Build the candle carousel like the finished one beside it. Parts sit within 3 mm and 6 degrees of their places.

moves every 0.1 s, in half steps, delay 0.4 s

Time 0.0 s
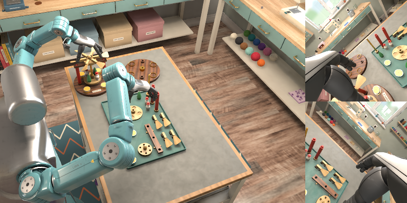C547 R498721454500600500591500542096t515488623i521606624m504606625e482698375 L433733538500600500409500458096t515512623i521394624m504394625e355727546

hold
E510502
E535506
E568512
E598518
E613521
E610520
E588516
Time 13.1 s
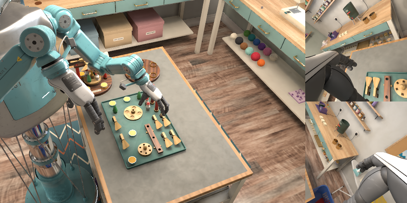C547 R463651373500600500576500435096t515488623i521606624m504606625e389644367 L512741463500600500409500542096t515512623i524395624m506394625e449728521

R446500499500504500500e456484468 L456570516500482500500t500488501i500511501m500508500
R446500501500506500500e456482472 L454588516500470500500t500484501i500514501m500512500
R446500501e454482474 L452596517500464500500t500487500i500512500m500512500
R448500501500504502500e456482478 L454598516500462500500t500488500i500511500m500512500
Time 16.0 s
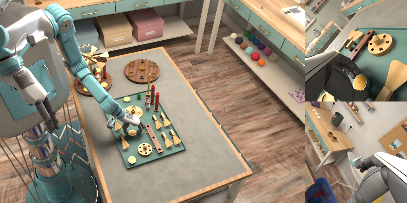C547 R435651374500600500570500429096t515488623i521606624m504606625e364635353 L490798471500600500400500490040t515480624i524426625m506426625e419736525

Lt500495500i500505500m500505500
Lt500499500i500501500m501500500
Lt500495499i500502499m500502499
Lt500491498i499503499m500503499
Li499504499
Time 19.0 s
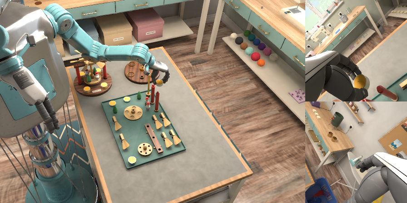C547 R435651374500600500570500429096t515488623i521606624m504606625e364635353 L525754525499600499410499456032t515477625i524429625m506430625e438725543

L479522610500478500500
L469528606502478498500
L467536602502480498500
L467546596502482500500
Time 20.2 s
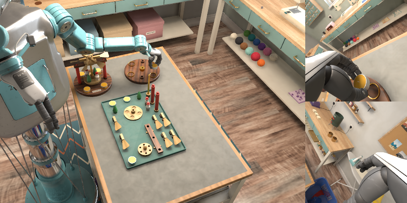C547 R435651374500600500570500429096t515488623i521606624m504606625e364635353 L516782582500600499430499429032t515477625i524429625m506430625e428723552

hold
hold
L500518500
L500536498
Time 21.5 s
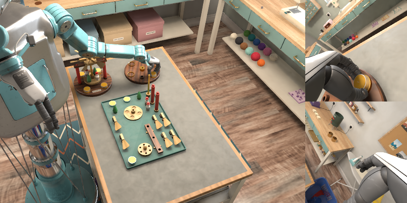C547 R435651374500600500570500429096t515488623i521606624m504606625e364635353 L516794582500600500430500429032t515477625i524430625m506430625e431725548

Lt500501500i500499500m500499500
Lt500502500i500498500m500498500
Lt500502500i500497500m500497500
Lt500503500i500497500m500497500
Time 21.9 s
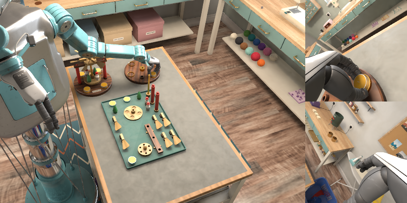C547 R435651374500600500570500429096t515488623i521606624m504606625e364635353 L516794582500600500430500429033t515478625i524429625m506430626e431725548

Lt500506500i500495500m500495500
Lt500505500i500497500
Lt500503500i500498500m500497500
hold
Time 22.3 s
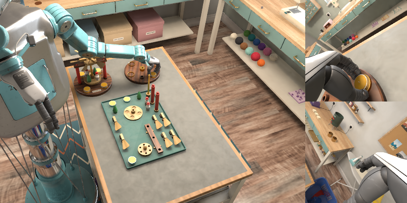C547 R435651374500600500570500429096t515488623i521606624m504606625e364635353 L516794582500600500430500429038t515480625i524426625m506427625e431725548

L500490498m500499500
L498474496
L484462478t500502500i500497500m500498500
L464460452500504500500m500498500
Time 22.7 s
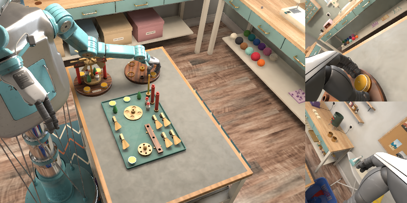C547 R435651374500600500570500429096t515488623i521606624m504606625e364635353 L516794582500600500430500429046t515484625i524423625m506423625e431725548

L447466431500506500500i500498500
L441476419500508500500
L439486415500508500500
L439492415500510502500e432506483
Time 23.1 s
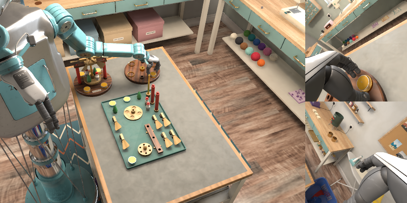C547 R435651374500600500570500429096t515488623i521606624m504606625e364635353 L511786575500600500429500430049t515485625i524421625m507421626e424726548

L439494417500510502500e438490507
L439492417498510500500e444478525
L439494417498510500500e450476527
L439496415498510502500e462472530
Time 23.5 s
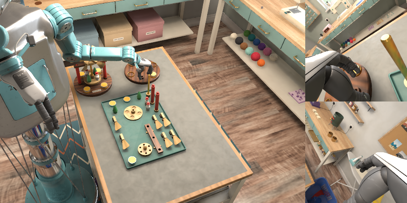C547 R435651374500600500570500429096t515488623i521606624m504606625e364635353 L499783558500600501424501435050t515486625i524421625m507421626e408729544

L443502421498508502500e472478522
L451508433500506500500e482484518
L463516450500504500500e490492510
L480518470e496498500
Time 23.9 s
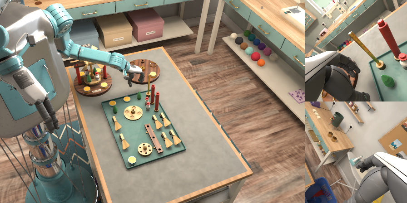C547 R435650374500600500570500429096t515488623i521606624m504606625e364635353 L486782540500600500420500440050t515486625i524421625m507421626e398724549

L490516486
L496510494
hold
hold
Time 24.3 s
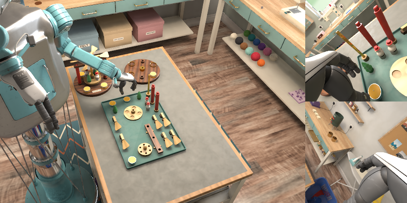C547 R435651374500600500570500429096t515488623i521606624m504606625e364635353 L480784531501600501419501442050t515486625i524421625m507421626e395722551

hold
L500518500
L500536500
L500548500
L500548500t500496500i500503500m500503500e514506500
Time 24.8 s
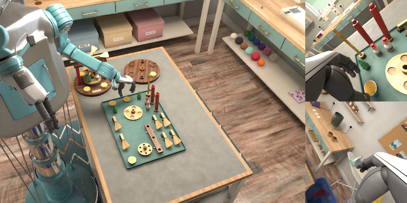C547 R435651374500600500570500429096t515488623i521606624m504606625e364635353 L479786531500600500419500442050t515486625i524421625m507421626e395723550

L500540500t500497500i500501500m500501500e514502504
L500528500t500493499i500503500m500503499
L500514500t500497500i500503500m500503500
Lt500496500i500502500m500503500
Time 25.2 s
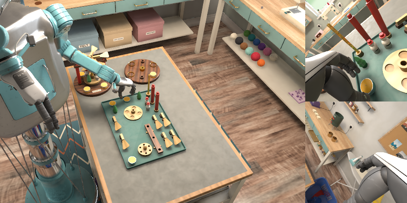C547 R435651374500600500570500429096t515488623i521606624m504606625e364635353 L479793531500600500419500442050t515486625i524421625m507421626e396724548

Lt500501500i500502500
Lt500501500
Lt500501500
Lt500495500i500505500m500505500
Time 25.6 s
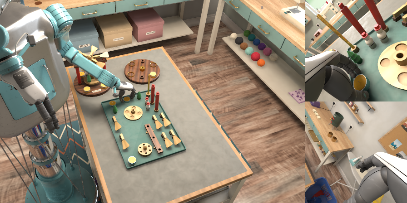C547 R435651374500600500570500429096t515488623i521606624m504606625e364635353 L479798531500600500419500442041t515480624i524424625m506424625e397725548

hold
Lt500495500i500505500m500505500
Lt500499500i500501500m500501500
Lt500495499i499502499m500502499
Lt501491498i499503499m500503499
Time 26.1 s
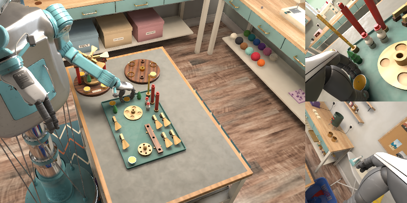C547 R435651374500600500570500429096t515488623i521606624m504606625e364635353 L479798531500600500419500442034t515478625i524428625m506429625e397725548

hold
Li500504499m500504499
L500488504
L502468510t500492499
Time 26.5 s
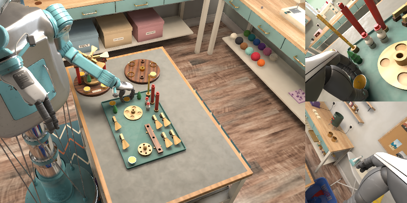C547 R435651374500600500570500429096t515488623i521606624m504606625e364635353 L479798531500600500419500442033t515477625i524429625m506430625e397725548

L502456522500492500500
L502460540500478502500
L503470548500468500500
L502482546500464500500
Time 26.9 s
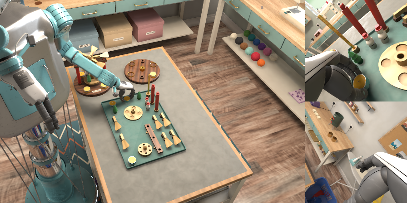C547 R435651374500600500570500429096t515488623i521606624m504606625e364635353 L479794532500600500419500442032t515477624i524429625m507430625e397724549

L502488540500462500500e512508494
L502492538500460500500e522506502
L504492538500460500500e524506502
L504492538500460500500e522510492
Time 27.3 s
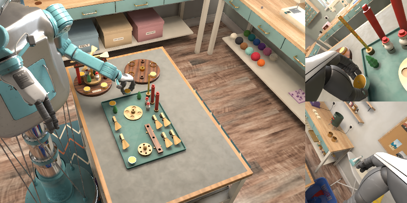C547 R435651374500600500570500429096t515488623i521606624m504606625e364635353 L480788541500600500434500425032t515477625i524429625m507430625e396724549

L502494538502460500500
L502494538502460500500
L502494538500460502500
L502494538500460500500
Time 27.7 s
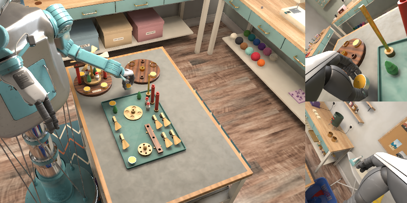C547 R435651374500600500570500429096t515488623i521606624m504606625e364635353 L480787548500600499455500411032t515477625i524429625m507430625e400725548

L502494538500462500500
L502494538500462500500
L504492538502460500500
L502494538502460500500
